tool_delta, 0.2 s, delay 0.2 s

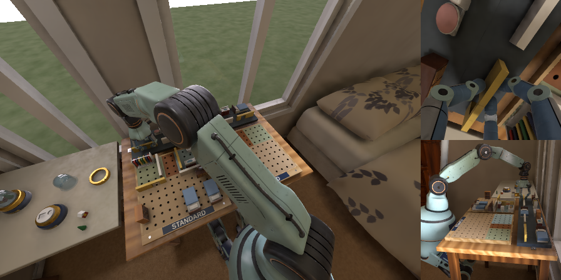R -310 571 404, 0 100 0, 38 0 -92, 20, tips 0 -17 147, 16 9 147, -16 9 147. Base. Camera 602, 0 80 60, 100 0 0

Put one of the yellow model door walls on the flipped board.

R499499502500500500492t500500500i498498500m507496500
